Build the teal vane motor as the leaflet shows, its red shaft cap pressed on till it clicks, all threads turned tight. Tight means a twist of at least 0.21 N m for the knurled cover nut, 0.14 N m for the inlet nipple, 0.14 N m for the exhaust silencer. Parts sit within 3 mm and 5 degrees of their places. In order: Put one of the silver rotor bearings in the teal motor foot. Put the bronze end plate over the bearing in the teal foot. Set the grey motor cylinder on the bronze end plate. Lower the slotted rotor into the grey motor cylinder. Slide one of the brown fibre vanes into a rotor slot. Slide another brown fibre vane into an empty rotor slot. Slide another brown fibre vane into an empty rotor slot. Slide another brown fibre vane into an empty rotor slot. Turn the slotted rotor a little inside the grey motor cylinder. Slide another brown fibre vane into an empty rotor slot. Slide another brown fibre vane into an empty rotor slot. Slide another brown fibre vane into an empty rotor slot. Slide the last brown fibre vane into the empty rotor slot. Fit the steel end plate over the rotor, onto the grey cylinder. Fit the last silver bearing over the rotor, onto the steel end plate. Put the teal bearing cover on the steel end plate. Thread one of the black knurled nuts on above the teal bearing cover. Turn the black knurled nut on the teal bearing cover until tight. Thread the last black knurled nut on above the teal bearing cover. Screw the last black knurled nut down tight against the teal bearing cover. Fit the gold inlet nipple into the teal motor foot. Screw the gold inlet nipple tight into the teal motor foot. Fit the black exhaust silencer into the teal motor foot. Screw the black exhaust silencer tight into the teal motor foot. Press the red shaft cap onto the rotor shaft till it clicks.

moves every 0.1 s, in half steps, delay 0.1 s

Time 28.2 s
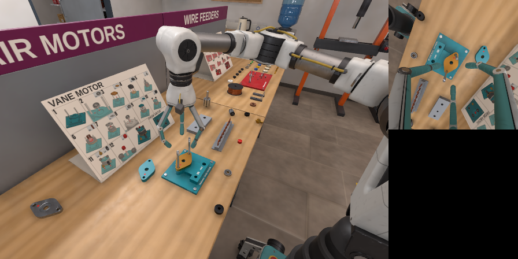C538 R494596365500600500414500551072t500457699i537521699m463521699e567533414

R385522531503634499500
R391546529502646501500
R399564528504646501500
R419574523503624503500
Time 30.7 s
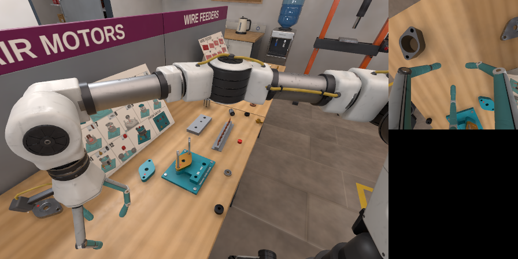C538 R453610297500600500484500599072t500457699i537521699m463521699e523539352

B493507548
B495505535
B497502520
hold
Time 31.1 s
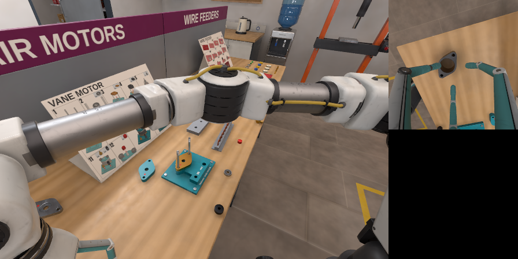C538 R456610269500600500470500595072t500457699i537521699m463521699e518539334

hold
hold
hold
hold
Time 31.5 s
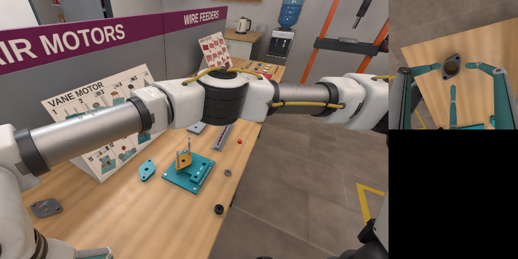C538 R456610268500600500468500595072t500457699i537521699m463521699e517539333

hold
R503490493
R502488488
R502502488
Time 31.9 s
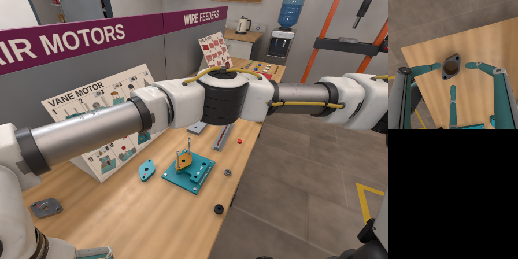C538 R456610268500600500468500595072t500457699i537521699m463521699e517539333

R504522491
R504528495
hold
R503506499
